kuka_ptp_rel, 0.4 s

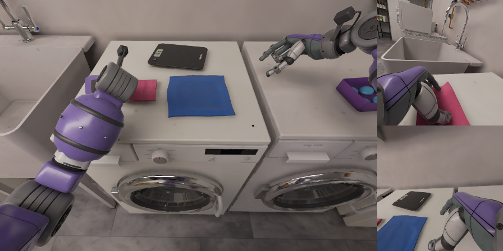R joints 92 48 -48 76 -87 55 -153, 659 -202 102, -3 69 -72, 100 2 -2, 43, tips 15 7 124, 15 87 125, 6 44 74, -10 41 66. L joints 61 20 -23 99 -21 -96 117, 635 284 18, 70 1 -72, 1 -100 0, 35, tips 16 -12 124, 15 -81 125, 6 -44 75, -10 -40 66. Torso joints 363. Camera 181 4 386, 63 3 -77, 5 -100 0

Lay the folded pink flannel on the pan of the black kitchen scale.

R: PTP_REL {A1 -0.01, A2 0.06, A3 0.01, A4 0.09, A5 0.00, A6 0.00, A7 0.05}
R: GRIP(43.9)
L: PTP_REL {A1 0.06, A2 -0.29, A3 -0.18, A4 0.22, A5 -0.29, A6 -0.38, A7 -0.02}
L: GRIP(26.9)
L: SET_thumb({thumb_x 0.4, thumb_y -6.0, thumb_z 0.0})
L: SET_index({index_x 0.7, index_y 5.4, index_z 0.0})
